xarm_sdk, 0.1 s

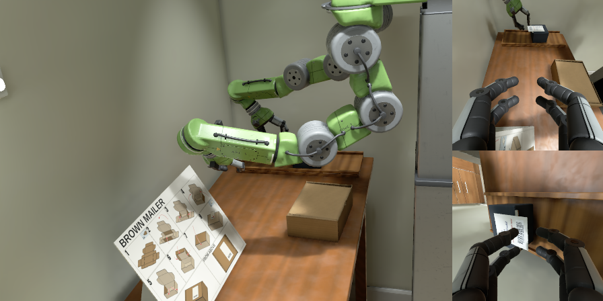R 443 -404 890, -59 -5 -81, 80 7 -59, 28, tips 18 -22 147, 18 22 146, -18 22 146, -18 -22 147. L 451 116 1026, -6 -77 -64, -100 5 3, 30, tips 19 23 147, 18 -23 146, -18 -22 146, -18 23 147. Base. Camera -65 1405 1638, 35 -86 -38, -94 -33 -12
right.set_servo_cartesian([442.7, -403.9, 890.0, -143.8, 0.0, 94.7])
right.set_gripper_position(188)
right.move_thumb(18.0, -22.1, 146.8)
right.move_index(18.4, 21.9, 146.4)
right.move_middle(-18.4, 22.0, 146.5)
right.move_ring(-18.4, -21.6, 146.8)
left.set_servo_cartesian([451.0, 115.9, 1025.8, 177.1, -50.2, -90.6])
left.set_gripper_position(199)
left.move_thumb(18.7, 22.6, 146.6)
left.move_index(18.4, -22.9, 146.4)
left.move_middle(-18.4, -22.5, 146.2)
left.move_ring(-18.4, 22.8, 146.5)
base.move(0.0, 0.0, 0.0)

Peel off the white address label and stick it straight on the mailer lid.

right.set_servo_cartesian([431.6, -404.5, 876.0, -137.4, 0.0, 94.7])
right.set_gripper_position(191)
right.move_thumb(18.5, -22.6, 146.8)
right.move_index(18.4, 21.7, 146.9)
right.move_middle(-18.4, 21.6, 147.0)
right.move_ring(-18.4, -21.5, 146.7)
left.set_servo_cartesian([451.7, 115.7, 1025.6, 177.0, -50.2, -90.5])
left.set_gripper_position(198)
left.move_thumb(18.7, 23.2, 146.7)
left.move_index(18.4, -22.5, 146.5)
left.move_middle(-18.4, -22.8, 146.3)
left.move_ring(-18.4, 23.0, 146.1)
base.move(-0.1, 0.0, 0.0)
